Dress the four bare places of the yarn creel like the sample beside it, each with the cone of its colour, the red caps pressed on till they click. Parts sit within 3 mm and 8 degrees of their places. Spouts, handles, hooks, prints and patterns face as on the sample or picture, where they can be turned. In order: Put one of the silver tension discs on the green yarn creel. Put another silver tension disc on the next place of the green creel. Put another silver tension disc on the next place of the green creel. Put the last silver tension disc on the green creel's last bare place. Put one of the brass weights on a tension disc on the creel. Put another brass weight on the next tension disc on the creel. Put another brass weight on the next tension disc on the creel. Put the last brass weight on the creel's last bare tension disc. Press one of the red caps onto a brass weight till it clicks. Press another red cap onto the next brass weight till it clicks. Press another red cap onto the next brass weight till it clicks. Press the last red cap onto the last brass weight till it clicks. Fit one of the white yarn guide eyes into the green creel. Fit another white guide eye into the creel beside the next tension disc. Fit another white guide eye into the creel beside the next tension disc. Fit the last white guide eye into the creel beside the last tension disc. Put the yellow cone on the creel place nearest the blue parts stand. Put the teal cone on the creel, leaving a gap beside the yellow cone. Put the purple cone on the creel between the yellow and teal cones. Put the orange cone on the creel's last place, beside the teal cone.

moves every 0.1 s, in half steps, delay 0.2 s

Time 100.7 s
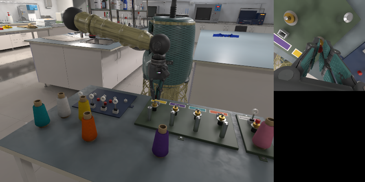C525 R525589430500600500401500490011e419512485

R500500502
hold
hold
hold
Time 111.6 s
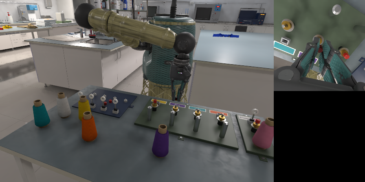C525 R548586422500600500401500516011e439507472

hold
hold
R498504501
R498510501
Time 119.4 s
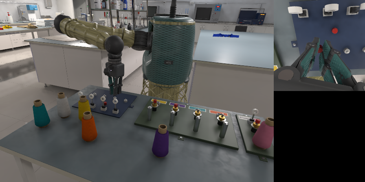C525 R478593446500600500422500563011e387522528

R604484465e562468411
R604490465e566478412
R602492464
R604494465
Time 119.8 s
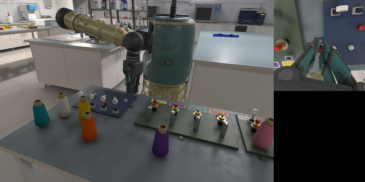C525 R500588438499600500422499563011e400513508

R604494465
R604494465e579486425
R604496465e582492428
R602496464e585492433
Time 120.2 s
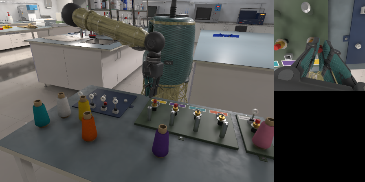C525 R522587431499600500422499563011e417507490

R602494464e588492438
R604494465e589492442
R604498465e593496445
R602498464e592500449
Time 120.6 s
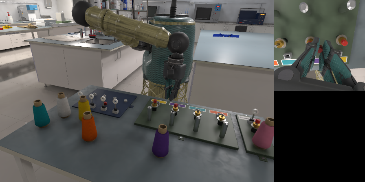C525 R545586423499600501422499563011e435505475

R595504467e588504455
R584512470e578508462
R557520480e552512474
R527522490e526510486
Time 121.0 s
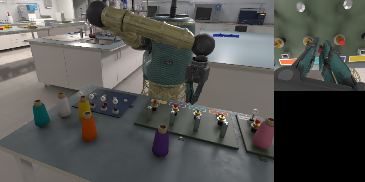C525 R566586416500600501422499563011e456505464

R507514498e508508494
Re500506498
R500500500
hold
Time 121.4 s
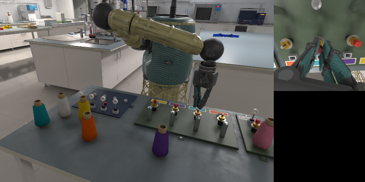C525 R572590414500600500423500563011e464507460

hold
R500504500
R500510500
R500514500
R500514500
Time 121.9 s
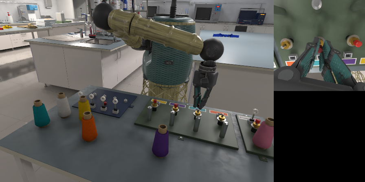C525 R572590414500600500422500563011e463507460

R500514500
R500516500
R500518500
R500518500
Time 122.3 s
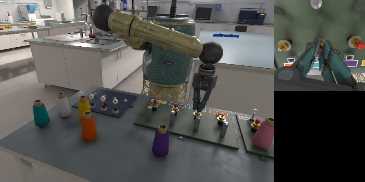C525 R572593414500600500422500563011e463509460

R500522500
R500528500
R500530500
hold
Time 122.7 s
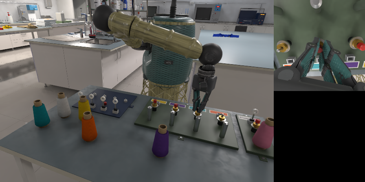C525 R572594414500600500423501563011e464509459

hold
hold
R500516500
R500510500
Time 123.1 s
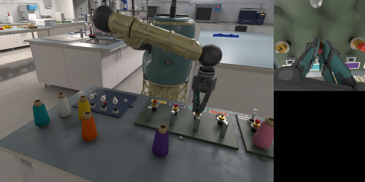C525 R572595414500600500423501563011e464510459

R500502500
R500496500
hold
hold
R500494500500500500515
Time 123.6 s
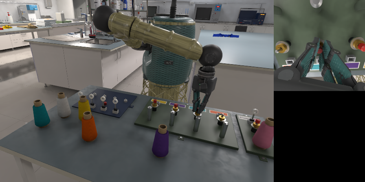C525 R572595414500600500422500563011e464509459

hold
hold
hold
hold
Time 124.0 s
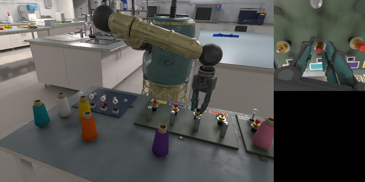C525 R572594414500600500422500563026e464509459

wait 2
R500488502
R500474502
R489458503500498500500
R473450508500496500500
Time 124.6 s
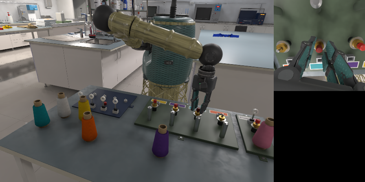C525 R572594414500600500422500563026e464509460

R444456517500494500500e445486527
R417472524500492500500
R401488524500492500500
R398498525500492500500
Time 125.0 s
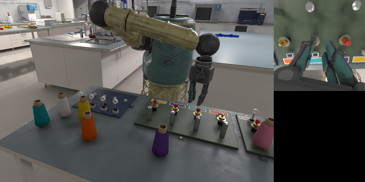C525 R566584416500600500421500561026e457504464

R400504528501492502500
R400508528501492502500e415516550
R400510528502492500500
R398512527502492500500
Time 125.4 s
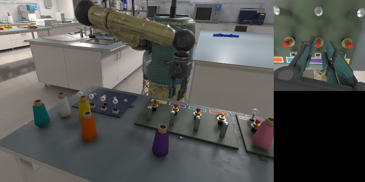C525 R544583421500600500417500556026e438504474

R400510528500492500500
R400510528500492502500e423522565
R400510528501492502500e425526567
R400512526502492500500
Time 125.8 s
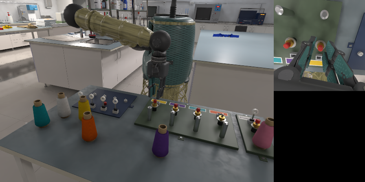C525 R522585427501600500414501551026e419508487

R400510528502492500500
R400510528500492502500
R400510528500492502500e438530581
R400512526502492500500e445534579
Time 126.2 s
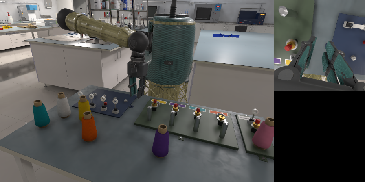C525 R500588433500600500411500545026e403514503

R402516528502492500500e449534580
R404520527500492502500e452534581
R413528525500492502500e461536571
R427534520501492502500
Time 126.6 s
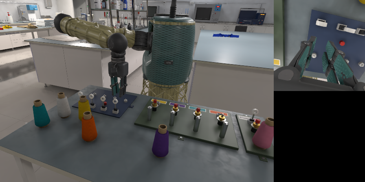C525 R478590439501600500408500540026e390521521

R454534511501492502500
R480528505
R496514501500498500500
hold
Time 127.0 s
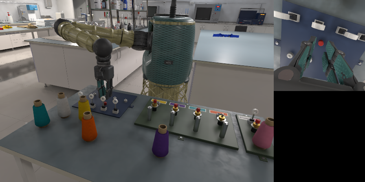C525 R462597443500600500406500534026e384528533

R502498500
hold
hold
hold
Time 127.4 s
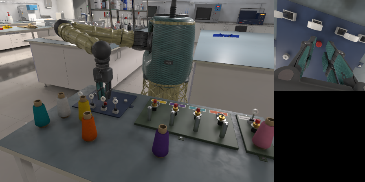C525 R462599443500600500406500533026e383528534

R502508500
R502516499
R502524499
R500528500
R500524502
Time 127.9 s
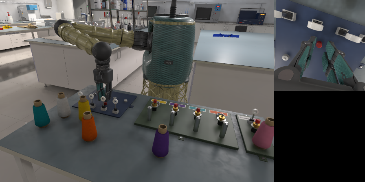C525 R462601443500600500406500533026e383529534

R500518500
R502510500
R502504500
hold
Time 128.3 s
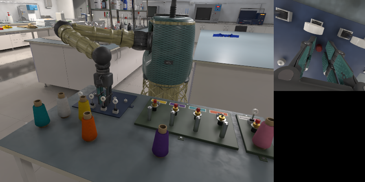C525 R462606443500600500406500533026e383530533

R500500500500500500474
hold
hold
R502498500
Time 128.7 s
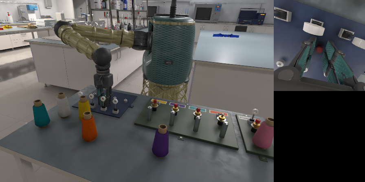C525 R462607443500600500406500533022e383530533

hold
hold
hold
R502484500
R504466499
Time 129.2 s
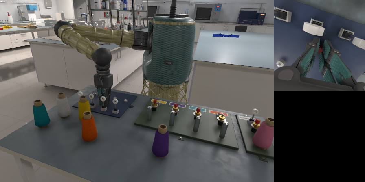C525 R462607443500600500406500533011e383530533

R511438499
R518418494
R535406491e516466477
R553408485e525460461
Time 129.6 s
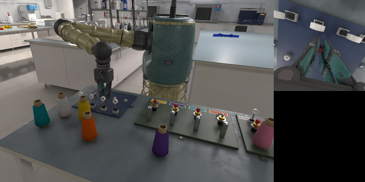C525 R463597443500600500406500533011e384528533

R573422480e535454443
R589438475e545450431
R600456472e550454424
R605472469e556460419
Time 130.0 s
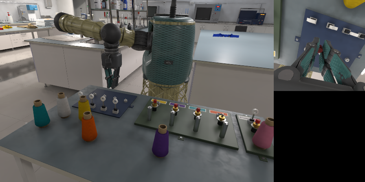C525 R476579439500600500406500533011e389519526

R607488468e561468416
R609498470e564472419
R609506470e568478420
R607510470e572482421
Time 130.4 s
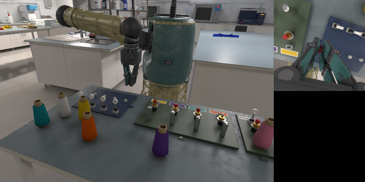C525 R498574433500600501406499533011e401510508

R607512470e576486422
R607512470e579488425
R609512470e582492428
R609512470e586494431
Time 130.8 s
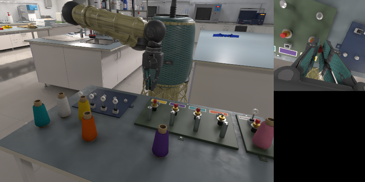C525 R522576426500600501406499533011e417505491

R607514468498500500500e587498436
R607514468e590500440
R607512470e591502445
R607510470
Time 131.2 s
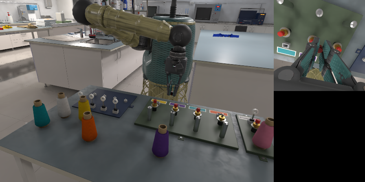C525 R545579420499600501406499533011e436503475

R607512470
R607514468
R607512468
R605512469e598518463
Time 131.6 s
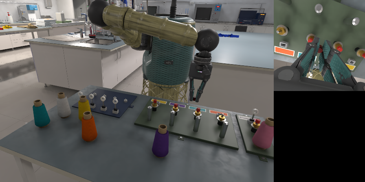C525 R568582414499600501406499533011e458504464

R598518472
R586526472
R554528481
R523528491
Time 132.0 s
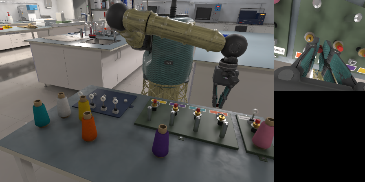C525 R591585408499600501406499533011e479507456

R503518497
hold
hold
hold
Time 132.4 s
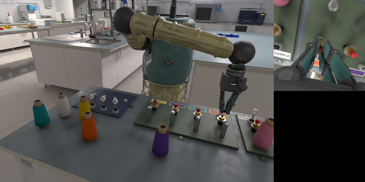C525 R596590406500600500406500533011e487510453

hold
hold
R498500500
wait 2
R500498500
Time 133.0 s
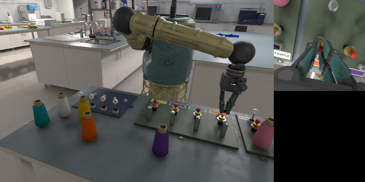C525 R596590406500600500406500533011e487510453

hold
R500500500
R500504500
R500510500
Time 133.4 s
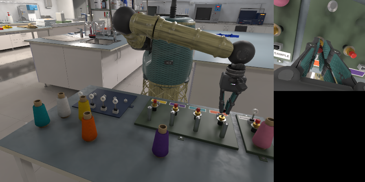C525 R596590406500600500406500533011e487510453

R500512500
R502514500
R502516500
R500516500
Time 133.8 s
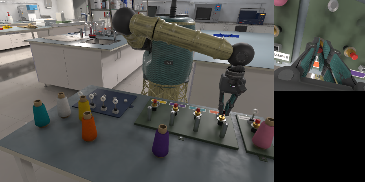C525 R595592406500600500406500533011e487511453

R498518501
R498518501
R500522502
R500526500
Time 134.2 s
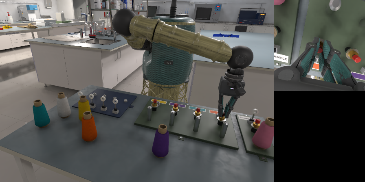C525 R596594406500600500406500533011e487512452

R498528500
hold
R498528501
hold
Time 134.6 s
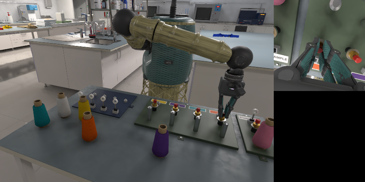C525 R596595406500600499406501533012e487513452

hold
R498518501
R500510502
R500502502
R500496502
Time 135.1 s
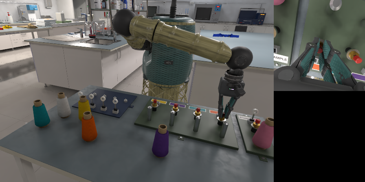C525 R596595406500600500406500533011e487513452

R498494501
hold
hold
R500494502500498500515
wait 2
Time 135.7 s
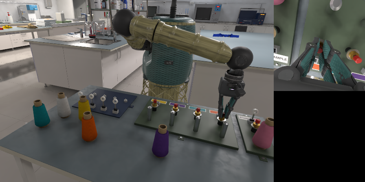C525 R596595406500600500406500533011e487512452

hold
hold
hold
R500500500
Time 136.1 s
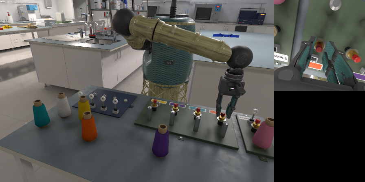C525 R596594406500600500405500532026e487512453

hold
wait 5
R502486500
R500472502500502500496
R486454505500510500500
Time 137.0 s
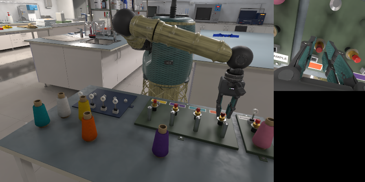C525 R596594406500600500405500532026e487512453

R467446506500518500500
R438456509500526500500
R412478514500534500500e419478527
R397490517500538500500e408484530
